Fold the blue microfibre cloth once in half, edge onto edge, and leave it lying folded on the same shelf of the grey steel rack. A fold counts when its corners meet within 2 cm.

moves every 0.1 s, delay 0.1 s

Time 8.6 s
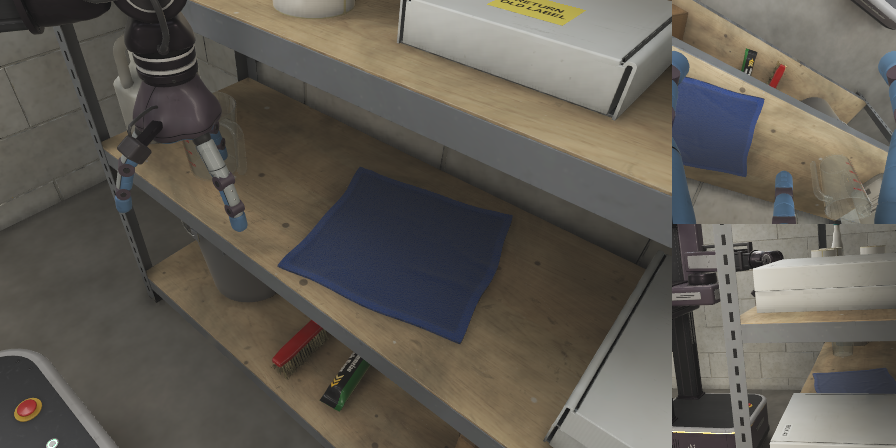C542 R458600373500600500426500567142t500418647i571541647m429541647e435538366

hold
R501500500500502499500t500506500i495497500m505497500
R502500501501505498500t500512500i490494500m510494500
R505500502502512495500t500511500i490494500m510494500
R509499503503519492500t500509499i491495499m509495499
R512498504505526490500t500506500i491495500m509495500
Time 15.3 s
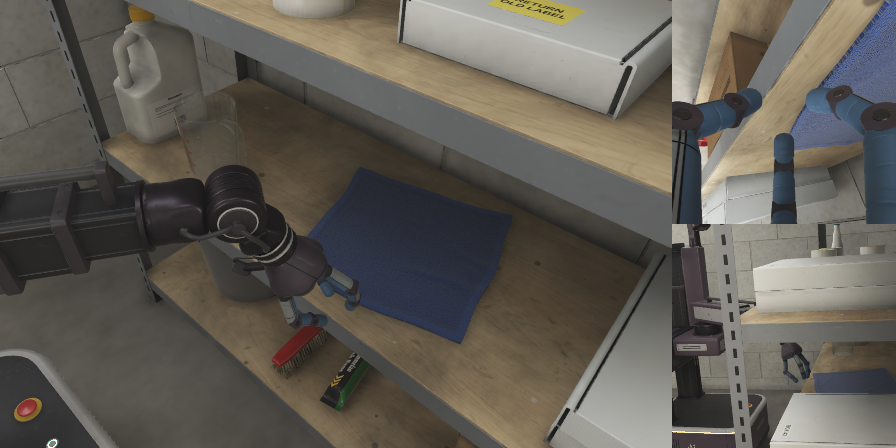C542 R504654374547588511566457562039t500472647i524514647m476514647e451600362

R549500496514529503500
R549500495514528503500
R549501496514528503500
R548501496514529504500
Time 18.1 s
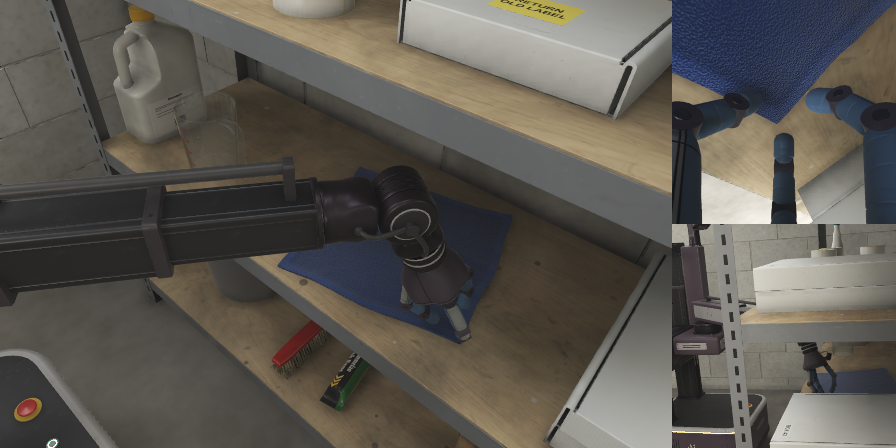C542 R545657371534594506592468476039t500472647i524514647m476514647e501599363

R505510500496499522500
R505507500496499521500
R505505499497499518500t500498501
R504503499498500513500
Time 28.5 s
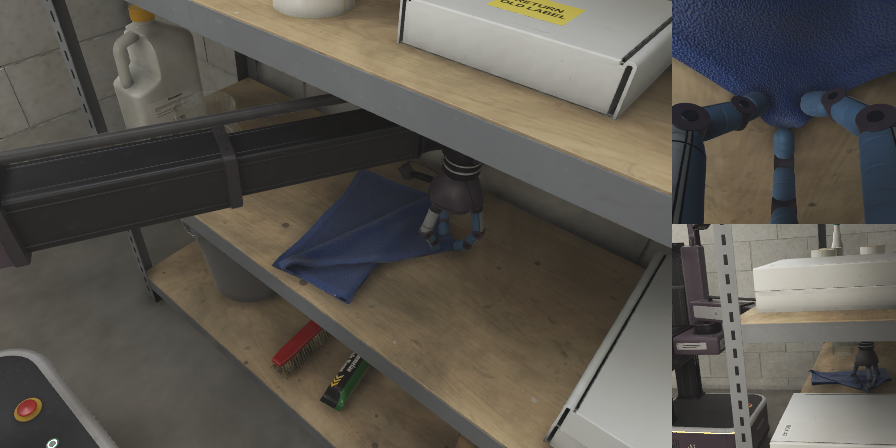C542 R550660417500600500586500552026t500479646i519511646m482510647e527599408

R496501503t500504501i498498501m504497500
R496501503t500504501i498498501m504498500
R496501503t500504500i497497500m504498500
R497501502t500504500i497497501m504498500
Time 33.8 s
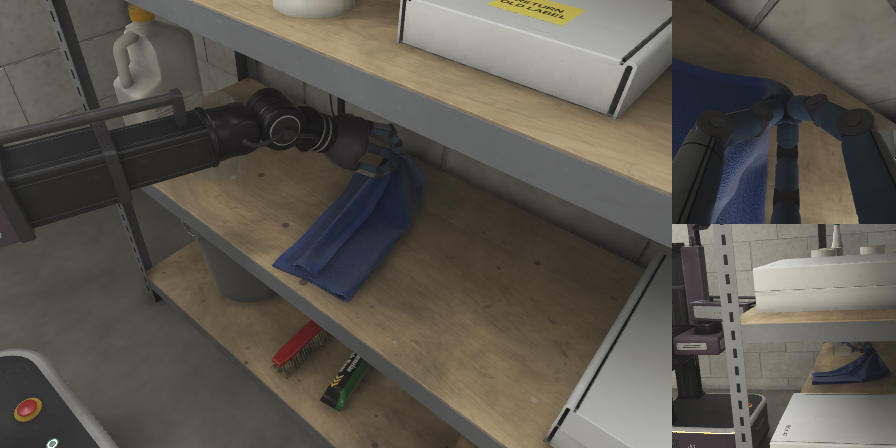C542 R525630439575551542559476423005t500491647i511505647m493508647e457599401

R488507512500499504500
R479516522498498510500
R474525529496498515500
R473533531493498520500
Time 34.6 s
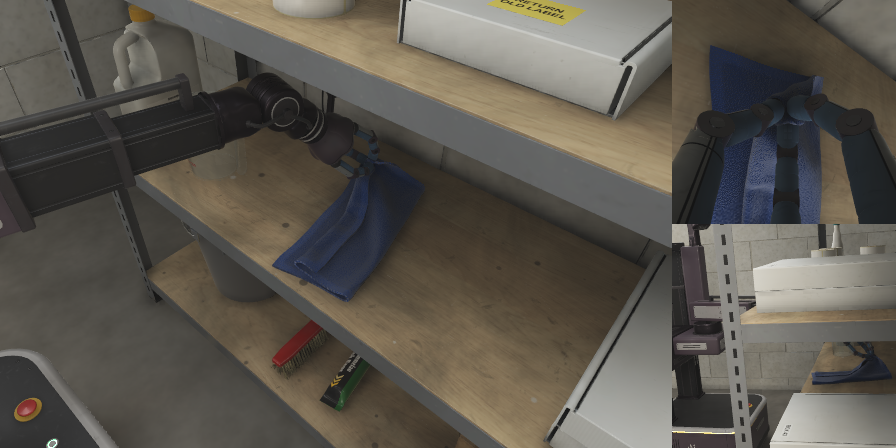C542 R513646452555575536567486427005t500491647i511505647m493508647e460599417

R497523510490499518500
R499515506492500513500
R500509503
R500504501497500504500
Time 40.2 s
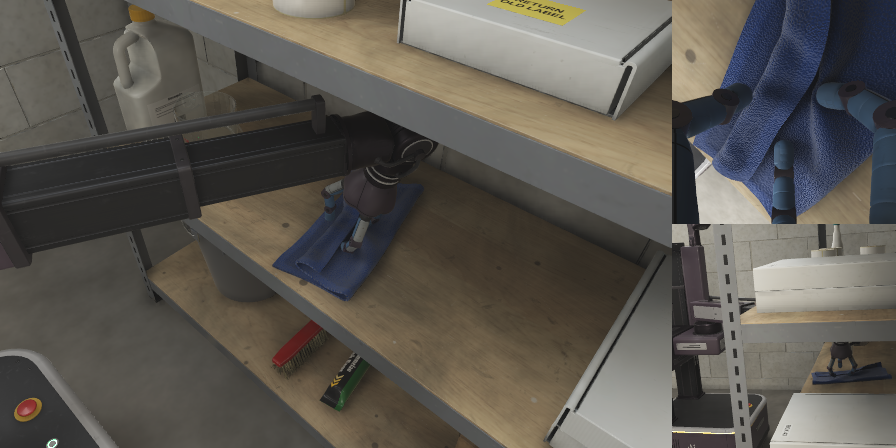C542 R506657419470593520581536454056t500464647i532518647m469518646e501599398

hold
R495499502
R490499504501500500500
R482499506502500500500
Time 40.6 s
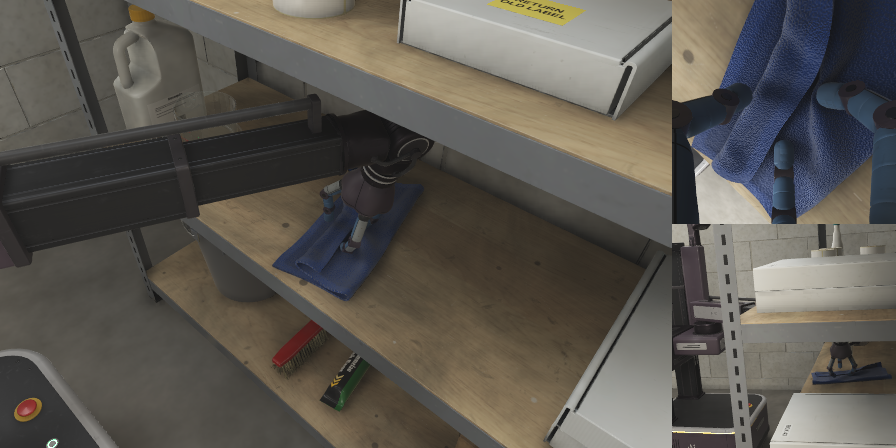C542 R505656420470593520581536454056t500464647i532518647m469518646e500599398

R476499507503500500500
R472499508504501500500
R471498509504501500500
R471498509503501501500
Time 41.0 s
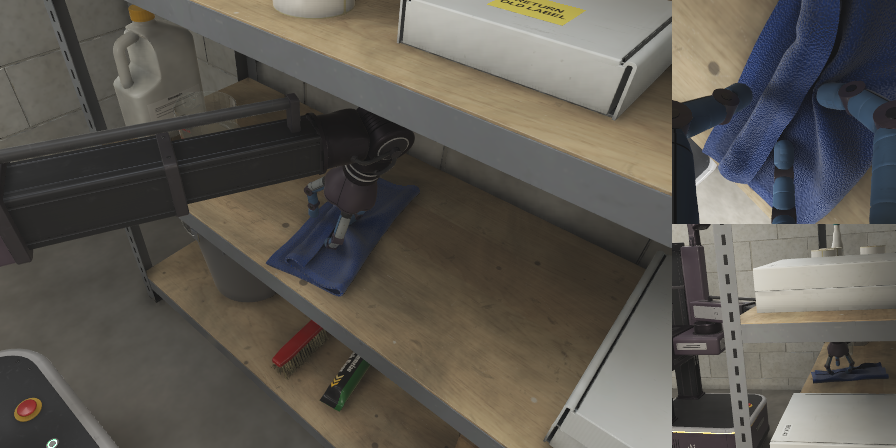C542 R497656422471593524581537455056t500464647i532519647m469518646e492599398

R471498509
R473498509502500502500
R476497508503500502500
R481492506508500505500
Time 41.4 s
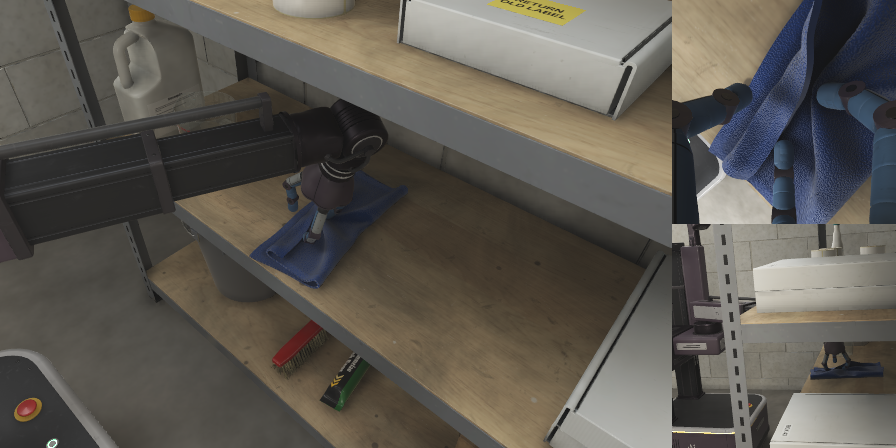C542 R488655425469591526580540455056t500464647i532519647m469518646e484599399

R485486505515501506500
R488481502523503502500
R490479501527506495500
R492482501526508484500
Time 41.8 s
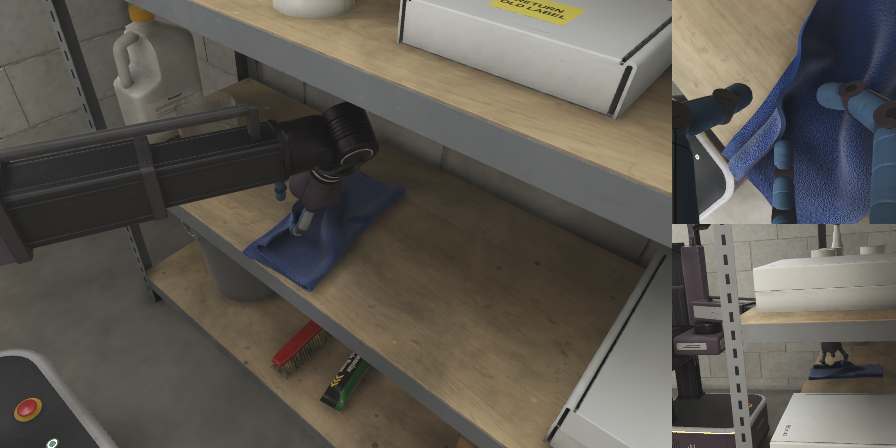C542 R483650427468583545578550463056t500464647i532518647m469518646e480599390

R496486502521510476500
R499491504514511469500
R502493506508512466500
R505496509501513464500
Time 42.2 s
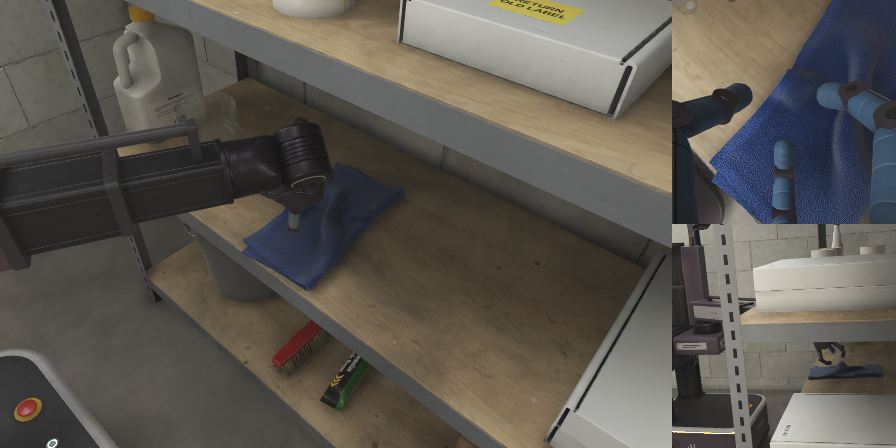C542 R484646429503577564587529461056t500464647i532519647m469518646e461599381

R506496512496513465500
R508498514490512467500
R508497514487511472500
R508498511488509479500
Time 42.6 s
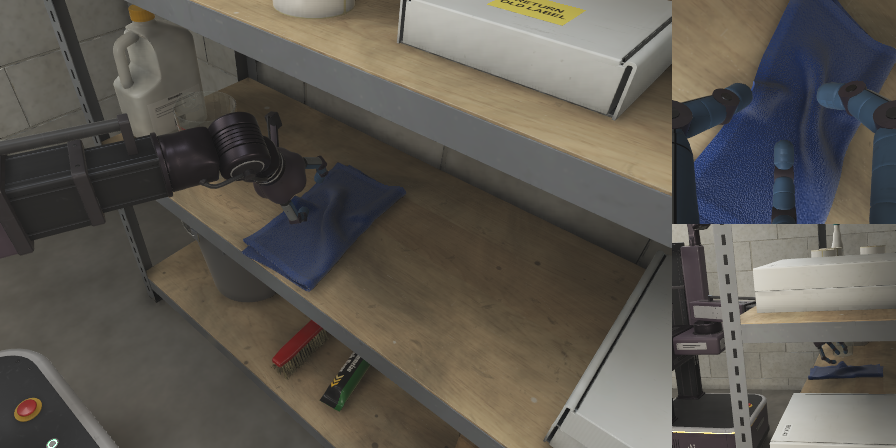C542 R487646433535576555586496449056t500464647i532519647m469518646e443599388

R506498508491506486500
R503499505495504492500
hold
R500500501499501499500
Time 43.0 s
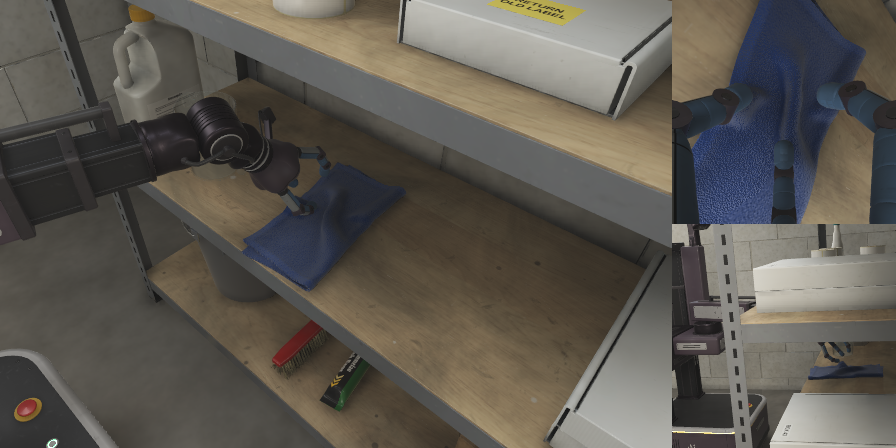C542 R488645435548575546582481445056t500464647i532518647m469518646e437599394

hold
hold
R501500503498498498500t500503500i498498500m502499500
R503500508495495496500t500505500i493496500m507496500
R505500516490490492500t500505500i491495500m509495500
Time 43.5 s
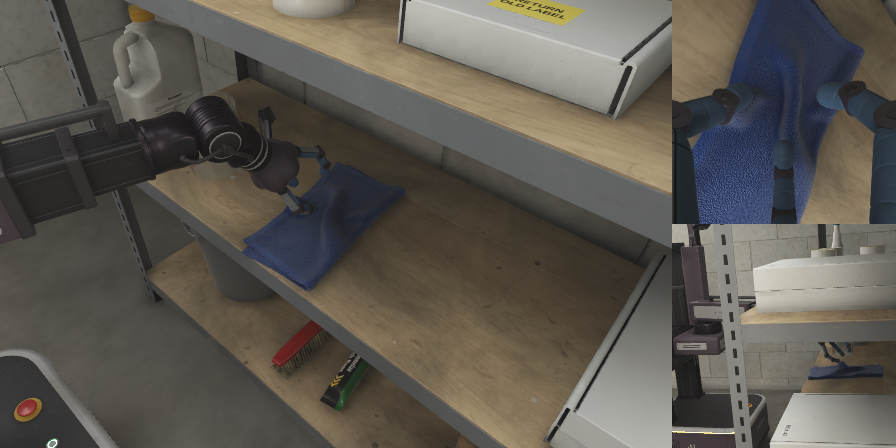C542 R489645435549575545582479447052t500467647i530517647m471517646e438599395

R508501523486485489500t500505500i496498500m504498500
R509501529482482486500t500505500i496497500m504498500
R510502531479480485500t500502499i497498499m502499499
R510503532478480486500t500505498i492496497m507496497
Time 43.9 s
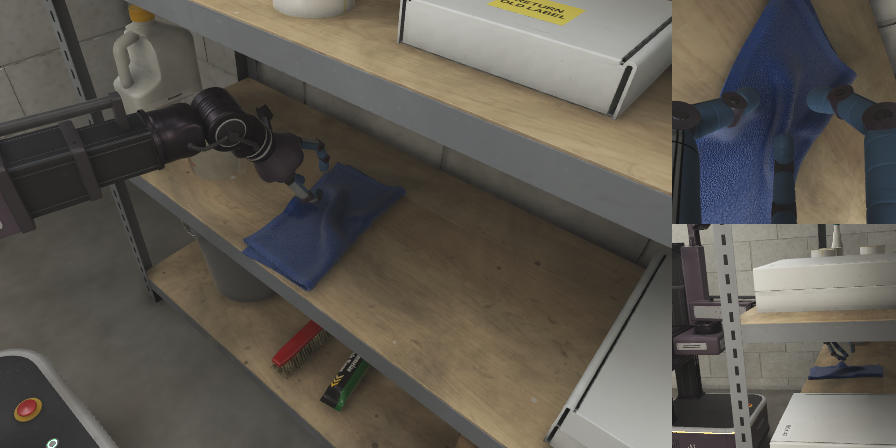C542 R491646442551575541585462464040t500472647i524514647m476514646e439599404

R510503532477480487500t500501500i499500500m501499500
R510504533477480488500t500504499i497498499m504498499
R510505532476480489500t500506498i494497498m506497498
R510506532475480492500t500499501i500500501m499500501
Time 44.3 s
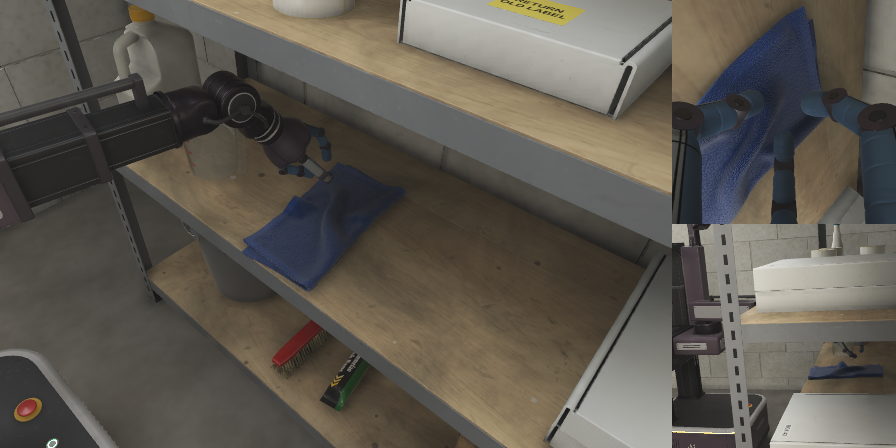C542 R495647454554578532582443501029t500477645i519511645m481511645e442599418

R510508531475480494500t500498502i503502502m497502502
R511510531475480497500
R511511530475480499500
R511511528477481501500
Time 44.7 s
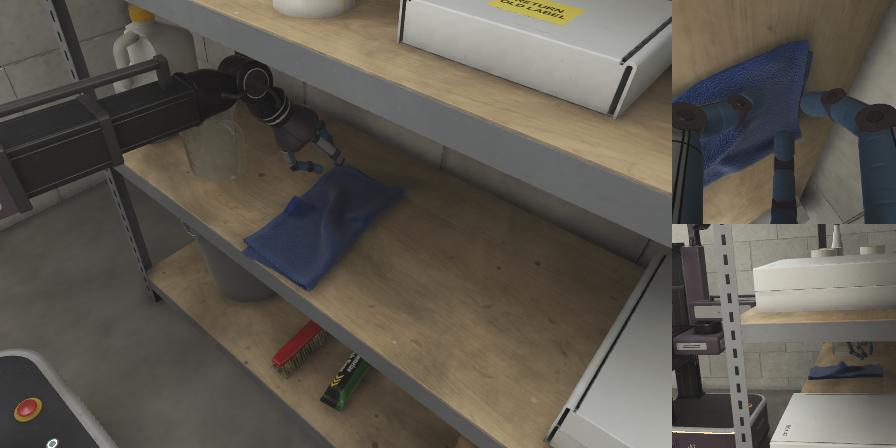C542 R498650462553582523576443531034t500475647i521513647m479513647e448599433

R509510525480483502500m499500500
R507507519485487503500
R505505513490491502500
hold
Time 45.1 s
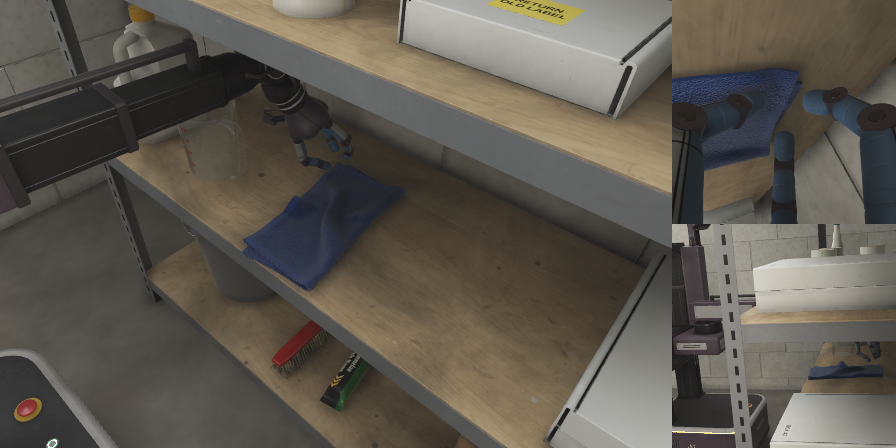C542 R501653470547587514569454556035t500474647i522513647m478513647e454599445

R501501503498498501500
hold
hold
R500500500500500500500
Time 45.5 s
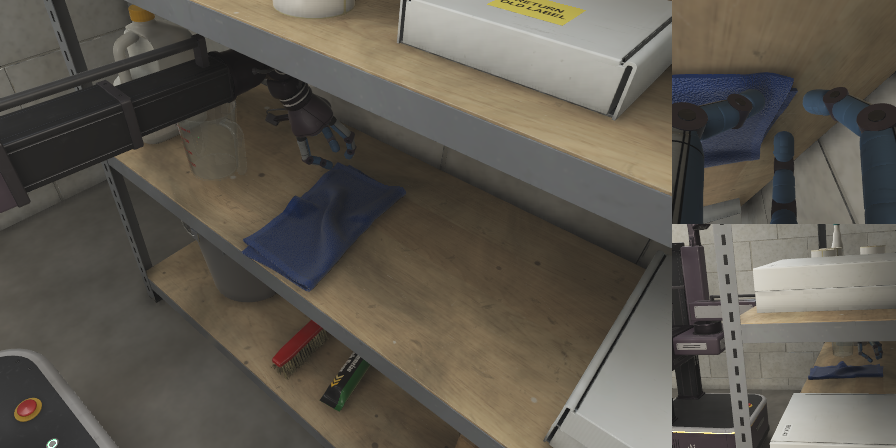C542 R501653471546588512567456559035t500474647i522513647m478513647e454599446

hold
R500500500498500500500
R500501501495501500500
R500503502491503502500
R500505503487504504500
R501507503485504507500
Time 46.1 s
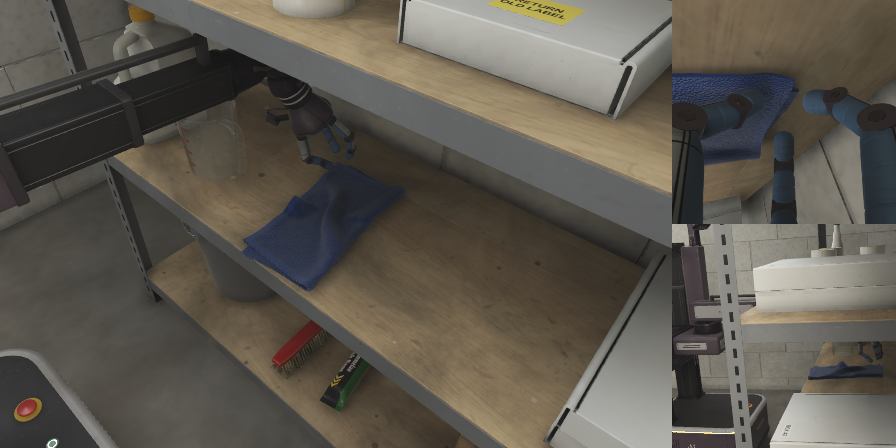C542 R501654471546589506569460561035t500474647i522513647m478513647e455599451

R502508503485504511500
R503509501489503514500
R504511500494502517500
R504510499499501517500
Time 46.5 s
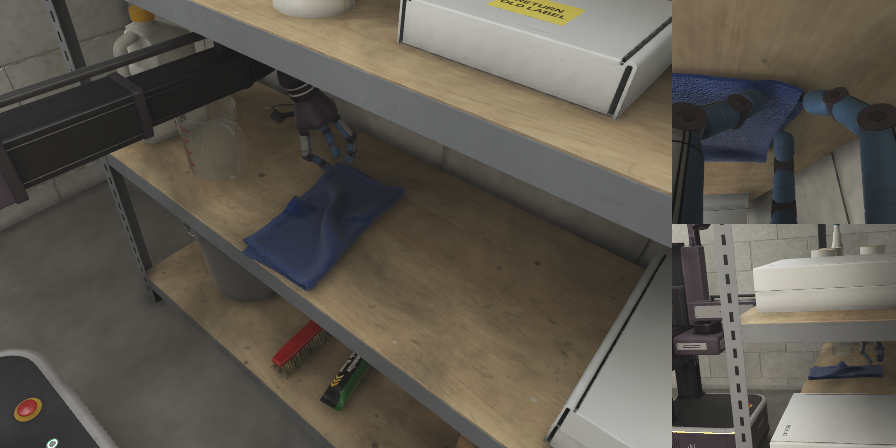C542 R501657471535593491575478563035t500475647i522513647m478513647e464599460

R504509498503501516500
R502506498504501513500
R502504498504500509500
R502502499502500506500t500506500i495497500m504498500
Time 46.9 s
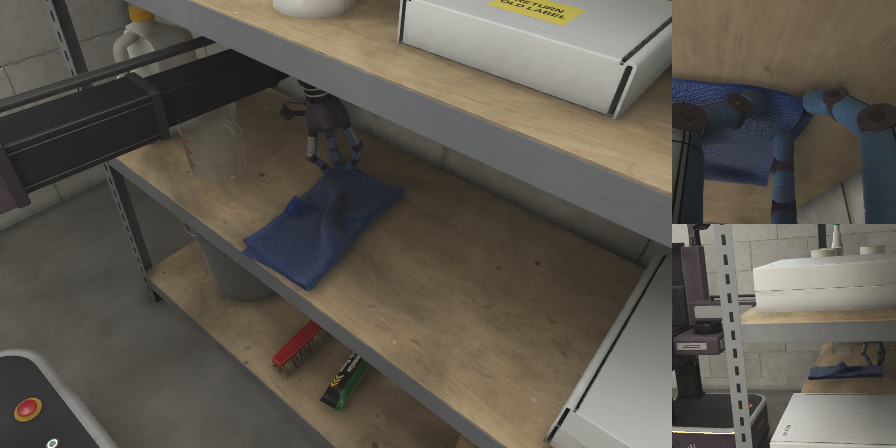C542 R502659471518598493578490561034t500475647i522513647m478513647e473599458

hold
R502501500500500501500t500505500m504498500
R502500500500500499500t500505500i495497500m505497500
R503500500500500498500t500505500i495497500
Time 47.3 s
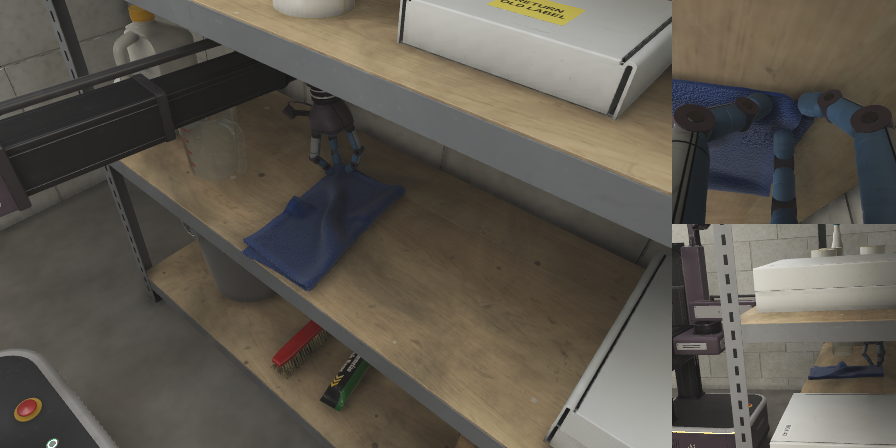C542 R502660471514599494578493562024t500481646i517510647m481511647e475599458

R503499500500500497500t500505500i495497500m505497500
R502499500499500497500t500505500i495497500m505497500
R502499499499500497500t500505500i495497500m505497500
R502499499499500497500t500505500i495497499m505497499
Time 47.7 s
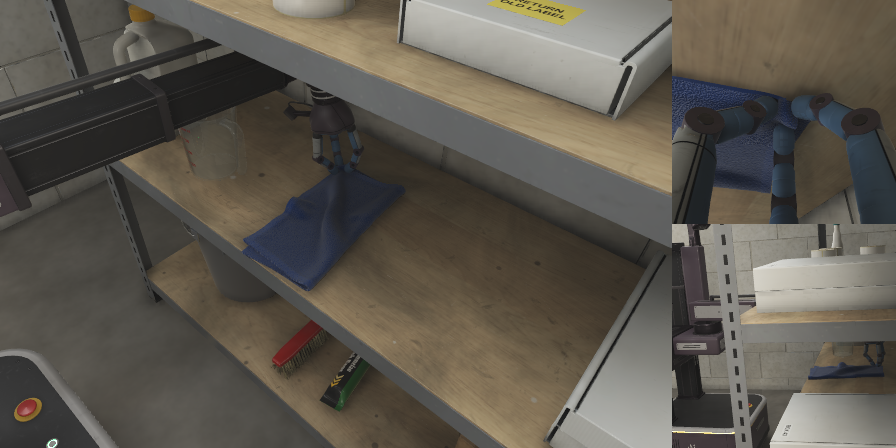C542 R503660470517598493578491562013t500487647i512507647m486508647e474599458

R502499499t500506500i494496499m506497499
R502499500499500498500t500506499i494496499m506496499
R501499500t500507499
R501499500499500498500t500503498i498498498m507496498
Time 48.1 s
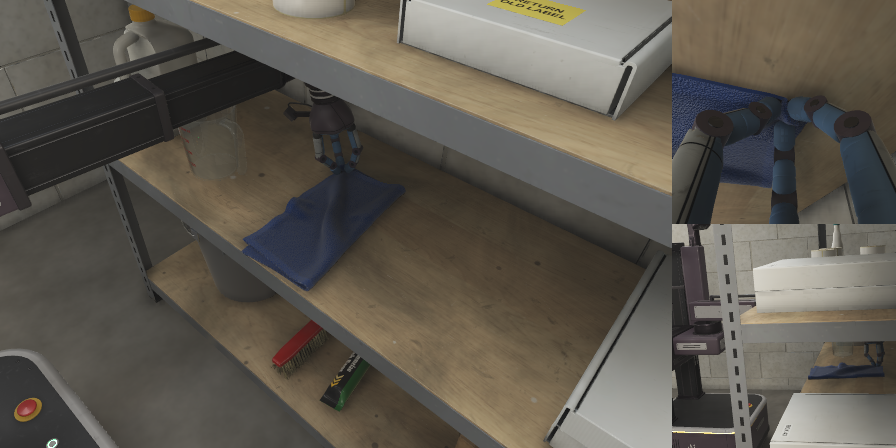C542 R504659470519598492578490562008t500489648i510506648m488507648e473599458

R500498499499500496500t500506497i493496497m506496497
R500496499497500493500t500510495i489493494m510494494
R500494499496500490500t500513494i484491492m513492492
R500493500495500489500t500514494i484491491m514491492
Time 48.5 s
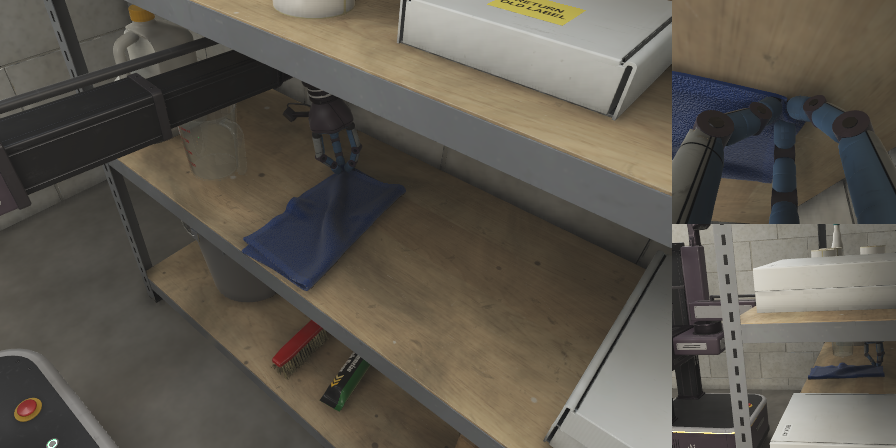C542 R504659470524597490577487562006t500490648i510505648m490506648e470599459

R500493500496500490500
R500494500497500493500
hold
Rt500513493
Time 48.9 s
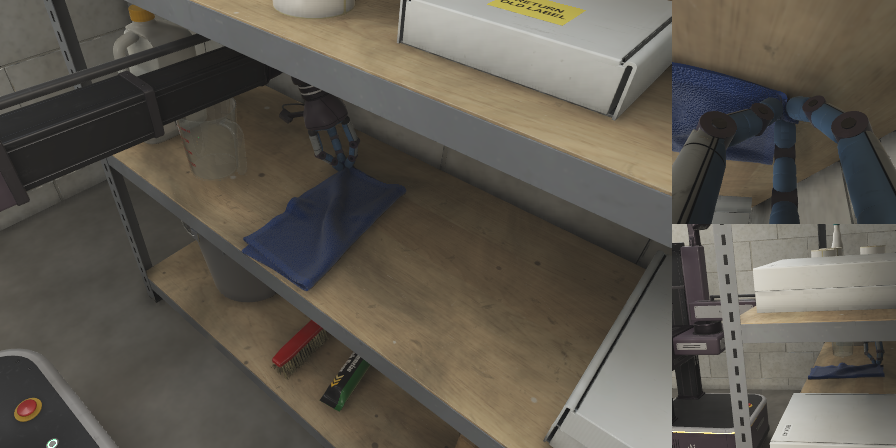C542 R504656470534593486576482563005t500490648i510505648m490507648e465599461

hold
hold
R502498500499500498500
R505497500499500497500
R510496500499500496500
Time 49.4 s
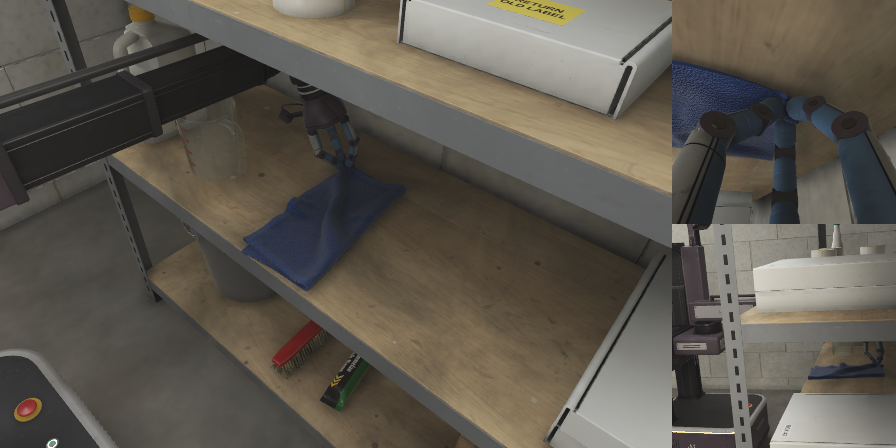C542 R504656470535592485576481563005t500491648i510505648m490507648e465599461

R514497500499500497500
R515500499500500500500
R514503499501500504500
R511506499503500507500
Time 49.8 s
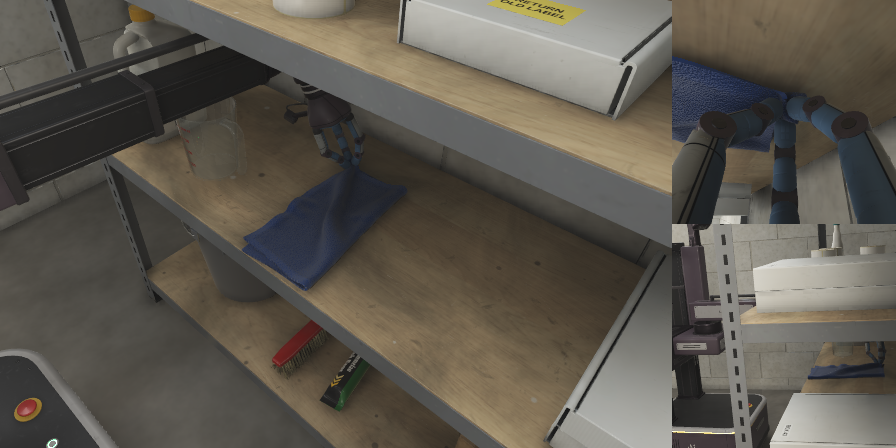C542 R509655470538591485575480563005t500491648i510505648m490507648e468599461

R508507500504500508500
R504505500503500507500
R502504499502500505500
R501502499501500503500
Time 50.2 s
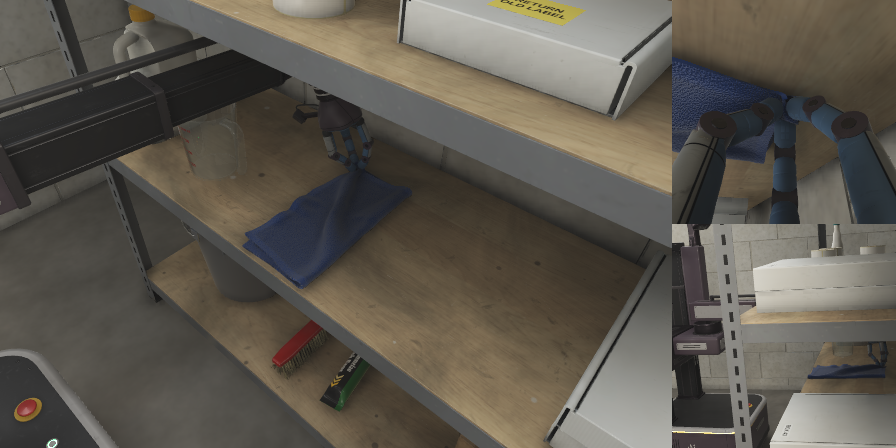C542 R511657469530595488577484562005t500490648i510505648m491507648e474599460

hold
hold
hold
R499499500500500498500t500516491i480489487m517489488
R499496498499500495500t500517491i479488487m518488488
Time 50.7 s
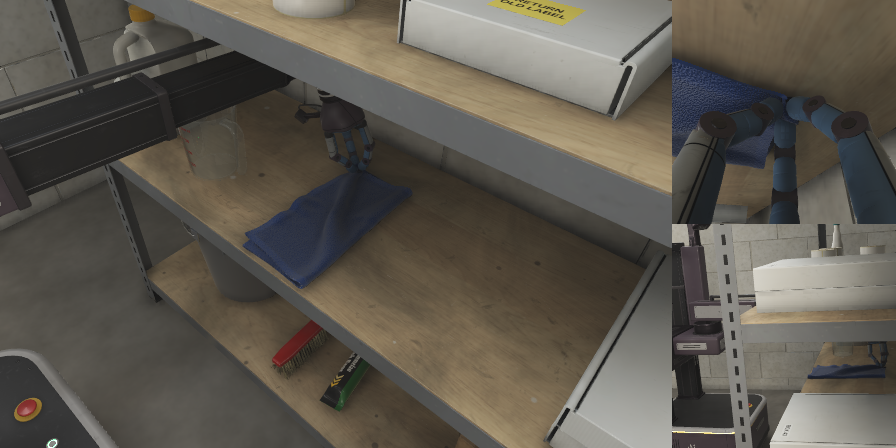C542 R511658469528595488577485562005t500490648i510505648m491507648e475599460

R497492495499499488500i479488486m518488487
R497486491499499482500
R497481486500498477500
R498476481502498475500
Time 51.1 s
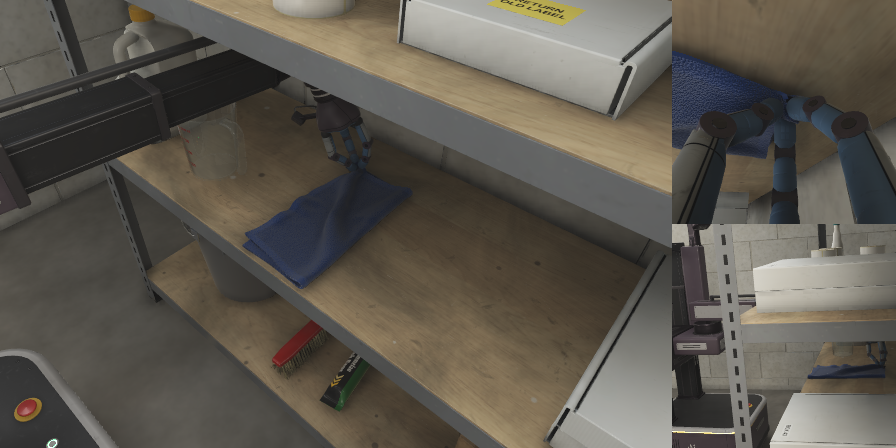C542 R511654467544589488573473563005t500491648i510505648m491506648e466599457

R499473476505497475500
R501471472507497475500
R503471468509496477500
R506471465511495480500
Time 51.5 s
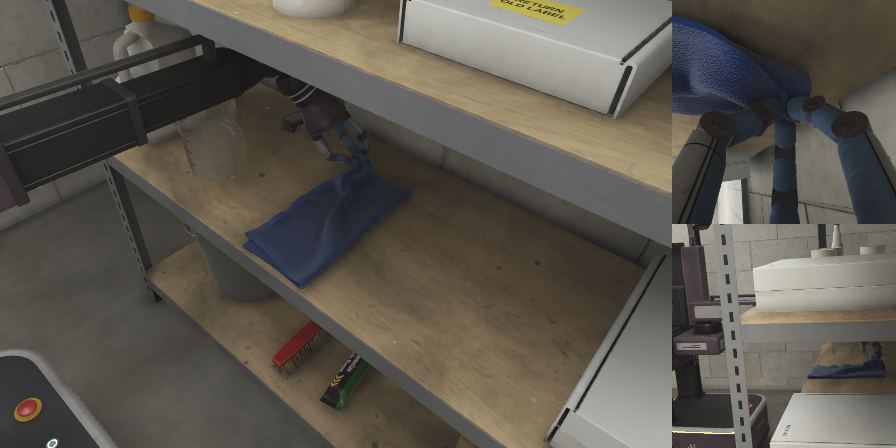C542 R511646460565576494562453563005t500491648i510505648m491506648e452599444

R509474462512495483500
R514477459512495486500
R518481457511495489500
R522484456510495491500
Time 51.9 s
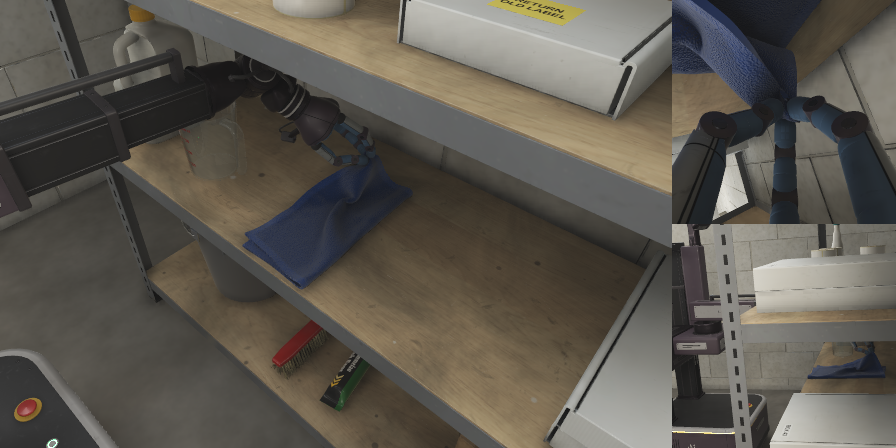C542 R515637448578563507548434558005t500491648i510505648m491507648e448599425

R522488460509496493500
R521491465507497495500
R516495474505498497500
R511497482
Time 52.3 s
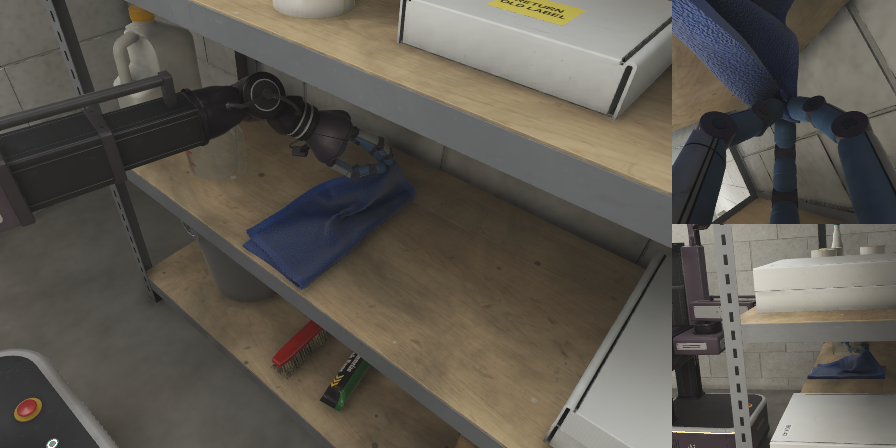C542 R523633434582555517540425553005t500491648i510505648m491507648e452599410

R506498491
hold
hold
hold
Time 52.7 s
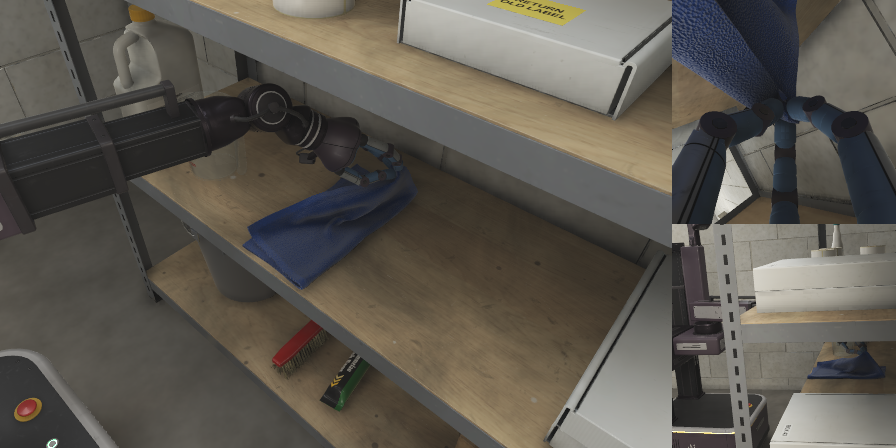C542 R524633432582555518539424553005t500491648i510505648m491507648e453599408

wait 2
R498501504
R496502509501499502500
R491504519502498504500
R487508528503498506500
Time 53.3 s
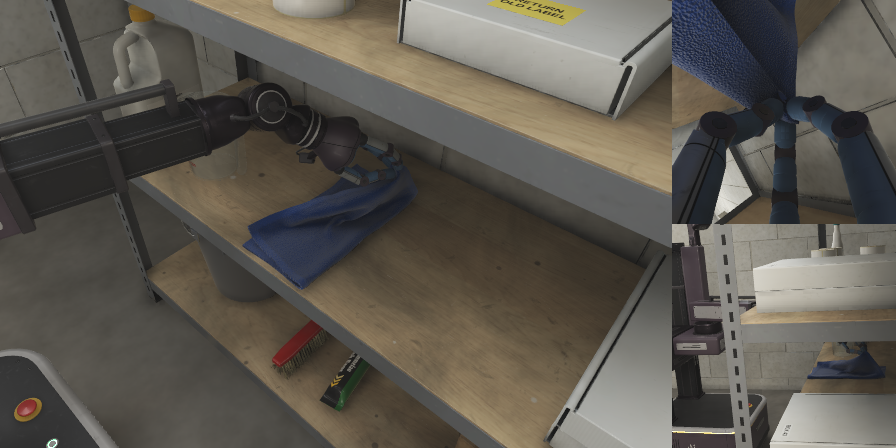C542 R524633434581555518539425552005t500491648i510505648m491507648e452599409

R484512537503498508500
R483516541502498510500
R485521542499498513500
R486524541496499515500
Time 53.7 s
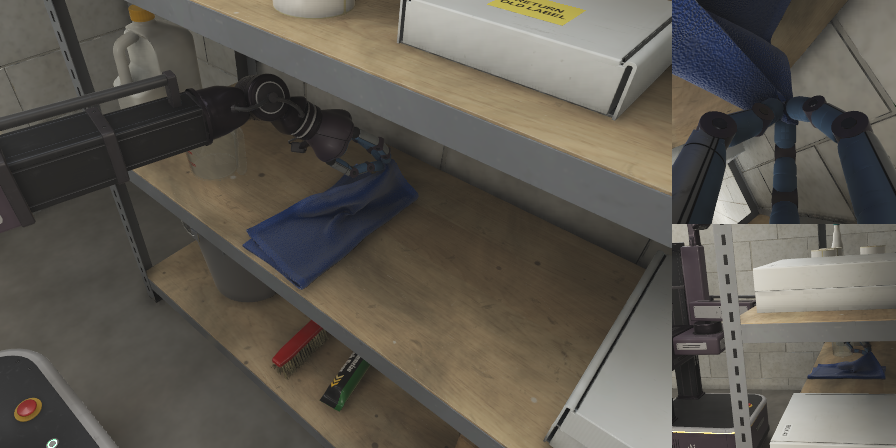C542 R518637445576562522545427551004t500491648i510505648m491506647e452599419

R489526539493501517500
R491527537491502519500
R494527533490502520500
R497526530489502520500
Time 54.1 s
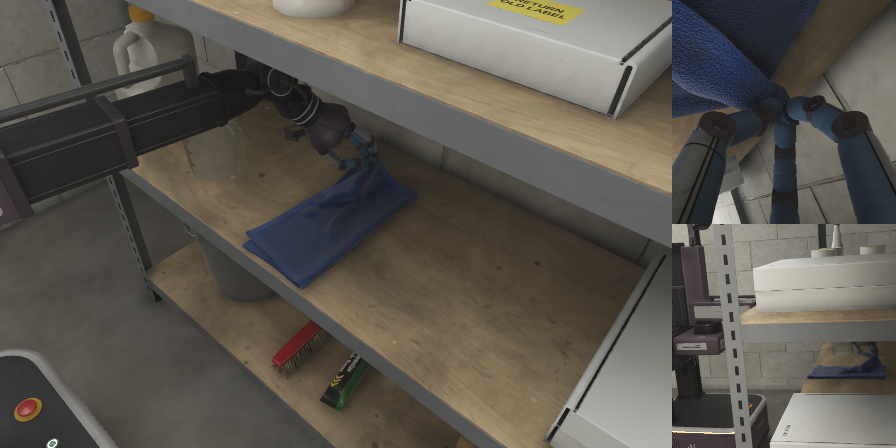C542 R514646458563576516558441556004t500491648i510505648m491506647e458599434

R499524524489502520500
R499522521489502519500
R500517515491502518500m518489488
R500513511493501515500
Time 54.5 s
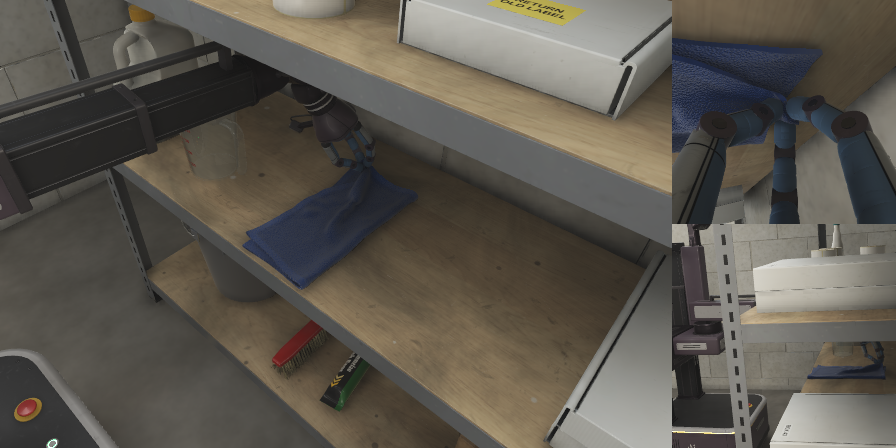C542 R513654466545589504570462560004t500491648i510505648m491506647e468599448

R501509507495501511500
R501505504497500508500
hold
R500501501
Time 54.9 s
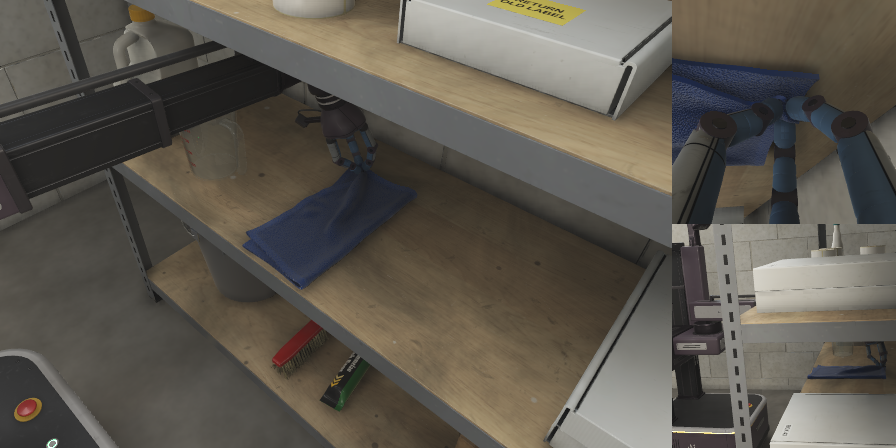C542 R513657468533594499575475562004t500491648i510505648m491506647e474599452

hold
hold
Rt500515492i481490488m515490490
Rt500504495i492496494m506496495
Rt500492498i504503498m494502499
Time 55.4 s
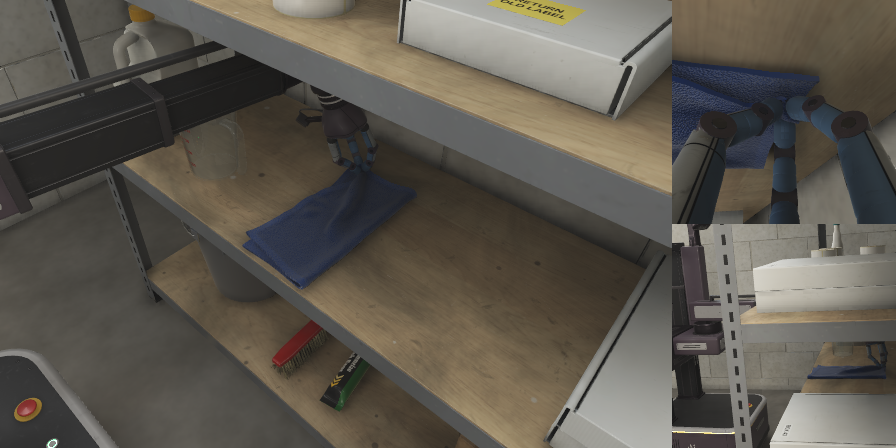C542 R513657468532595499575476562006t500489648i510504648m491506646e474599453

Rt500489499i509506499m490505500
Rt500489499i509507499m490506500
Rt500493500
Rt500498500i503502500m497502500
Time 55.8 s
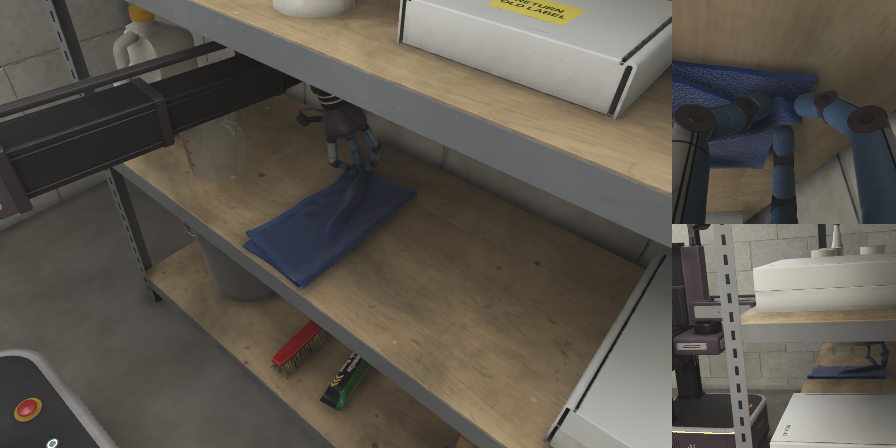C542 R513657468532595499575476562027t500478646i519511646m481511646e474599453

hold
R500499500500500499500t500503499i497498499m503498499
R499498501501500497500t500507497i491495496m509495496
R498495502503500493500t500510496i487493494m513492494
R497492503505499489500t500507497i491495496m509495496
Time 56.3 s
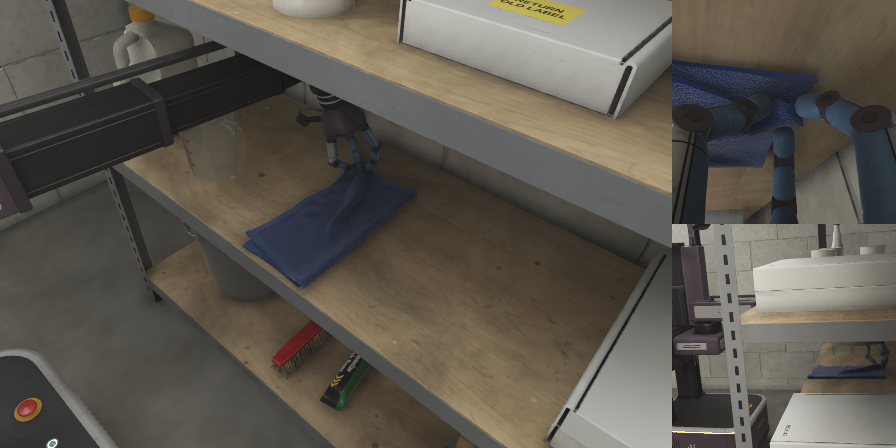C542 R513657468535594499574473561013t500484644i512507643m488507643e473599452

R497488502508499487500t500502499i497498499m503498499
R497486501510498486500t500500501i501500502m500500501
R497485500513498486500t500498501i502501502m499501501
R498485499514497488500t500498502i503502502m498501502
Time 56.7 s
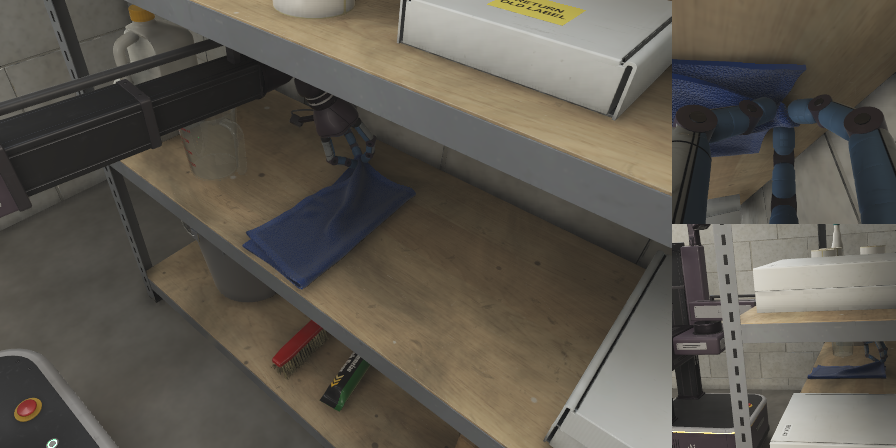C542 R512652469550586511567454558013t500484645i512506644m488507644e464599447

R498487499513497491500
R499490498510497494500m498501501
R500493499507498497500i501501501
hold
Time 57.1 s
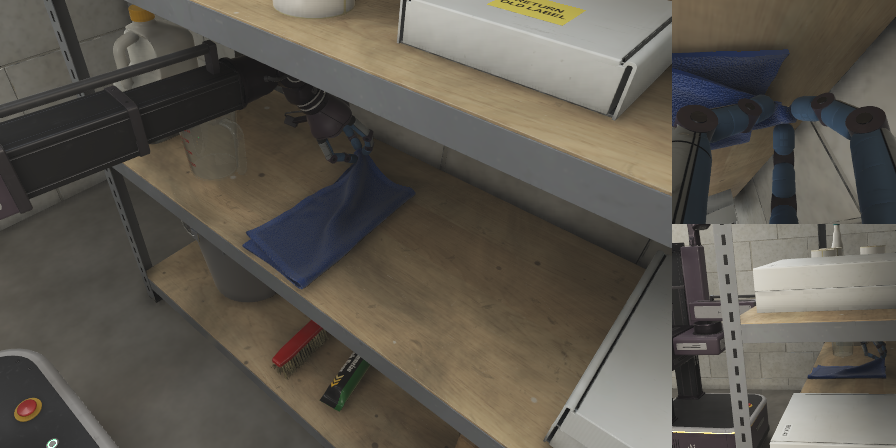C542 R512649469555581522562443554016t500483646i513508645m486508645e459599439

Rt500496501i505503502m496503502
Rm496503501
Ri504502501
Rm498501500
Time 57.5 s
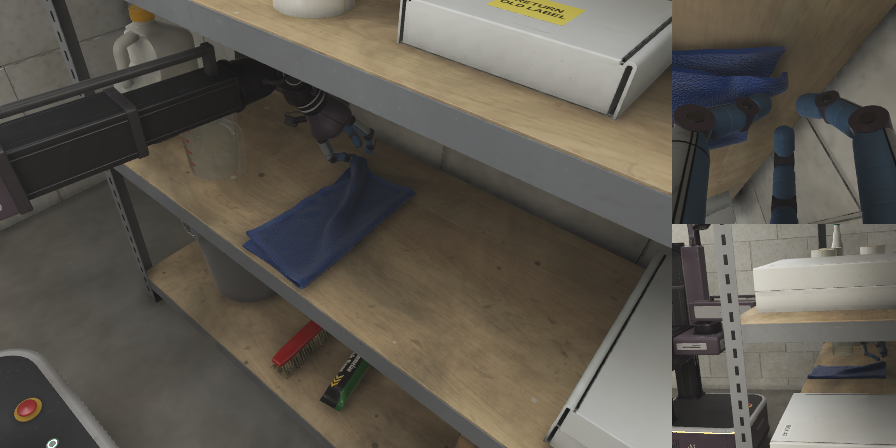C542 R512649469555580523561442554025t500479647i518510647m482510646e459599439

R499500499t500498500i502501500m498501500
R497500495498497499500t500495500i504502500m495502500
R494499489497493498500i504502500m496502500
R488498477494486496500
R482497467491480494500
